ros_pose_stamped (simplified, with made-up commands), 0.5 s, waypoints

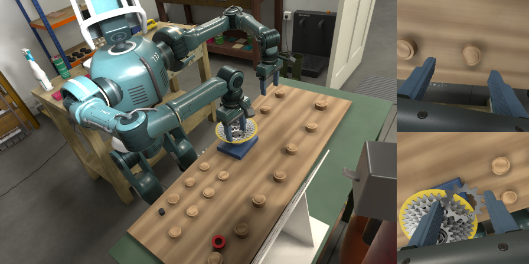R 453 45 162, 0 1 -100, -15 -99 -1, 56. L 399 373 129, 1 0 -100, -14 -99 -1, 71. Base. Camera 868 -501 774, -56 51 -65, 76 62 -17
right_pose: {position: {x: 0.4528, y: 0.0448, z: 0.1618}, orientation: {x: -0.997, y: 0.077, z: -0.002, w: 0.003}}
right_gripper: {position: 0.0557}
left_pose: {position: {x: 0.3987, y: 0.3729, z: 0.1290}, orientation: {x: -0.998, y: 0.068, z: -0.005, w: 0.002}}
left_gripper: {position: 0.0713}
base: {forward: 0.0000, left: 0.0000, turn_left: 0.000}

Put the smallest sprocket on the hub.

right_pose: {position: {x: 0.4020, y: 0.1175, z: 0.1693}, orientation: {x: -0.996, y: 0.083, z: 0.028, w: 0.009}}
right_gripper: {position: 0.0498}
left_pose: {position: {x: 0.3986, y: 0.3728, z: 0.1292}, orientation: {x: -0.998, y: 0.068, z: -0.005, w: 0.002}}
base: {forward: 0.0000, left: 0.0003, turn_left: 0.000}
